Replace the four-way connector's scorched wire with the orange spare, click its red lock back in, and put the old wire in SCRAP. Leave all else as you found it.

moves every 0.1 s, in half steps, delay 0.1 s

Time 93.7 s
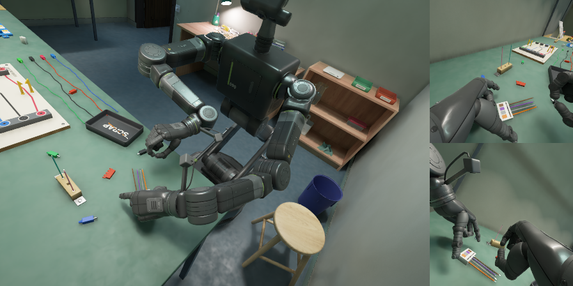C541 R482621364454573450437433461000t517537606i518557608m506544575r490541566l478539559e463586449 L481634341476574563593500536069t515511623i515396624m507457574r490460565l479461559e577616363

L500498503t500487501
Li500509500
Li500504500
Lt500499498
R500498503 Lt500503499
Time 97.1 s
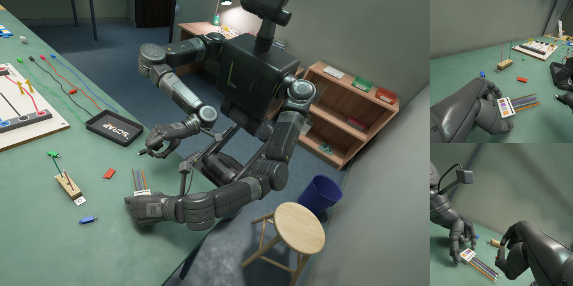C541 R482621364454573450437433461000t517537606i518557608m506544575r490541566l478539559e462586449 L481641341476574562594502535040t515491625i515416626m507456574r490460566l479461560e577619365

L501500504498500501500
L501500504
hold
Lt499500500
Lt499495500i500505500
Lt499490500i500510500
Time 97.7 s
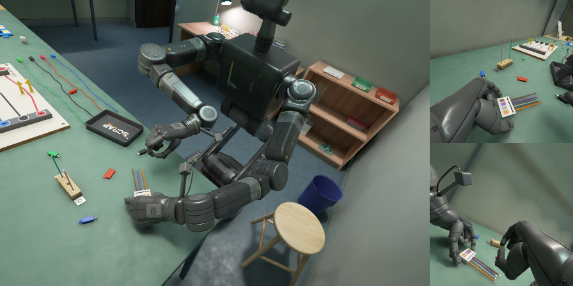C541 R482621364454573450437433461000t517537606i518557608m506544575r490541566l478539559e463586449 L481641341475574562594502535040t516491625i515416626m507456574r490460566l479461560e577619365

Lt499489500i500511500
L500500503t498490500
Lt498495500i500503500
Lt499488498i502515497m500500499r500500499l500500499
Lt500473493i503529491m500500497r500500497l501500497
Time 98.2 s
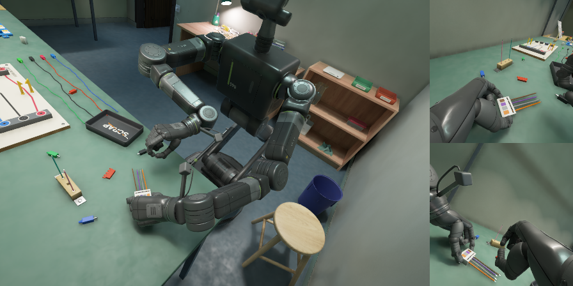C541 R482621364454573450437433461000t517537606i518557608m506544575r490541566l478539559e463586449 L481641341475574562594502535028t517483625i515425626m507456574r490460566l479461560e577619365

Lt501462486i505538484
Li506536485m500500497r500500497l501499497
Lt502460486i506538484m500500497r500500497l501499497
Lm500500497
Lt502461487i507537485m500500497r500500497l500500498
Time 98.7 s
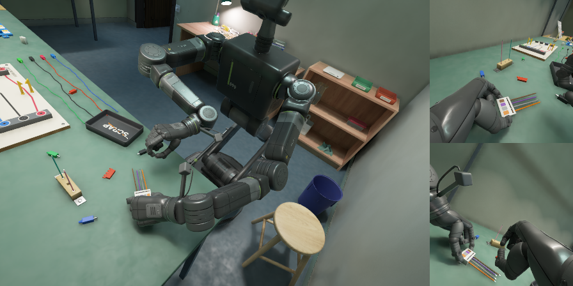C541 R482621364454573450437433461000t517537606i518557608m506544575r490541566l478539559e462586449 L481641341475574562594503535025t517482624i514428625m507456570r490460562l479460556e577619365

Lt501464489i505534488m500500497l500500498
Lt501467490i505532489m500500497r500499497l500500498
Lt501469492i502530490m500500497l500499498
Lt501467490i499532488m500500497r500499498l500499498
L501498502t501469491i504531489m500499498r500499498
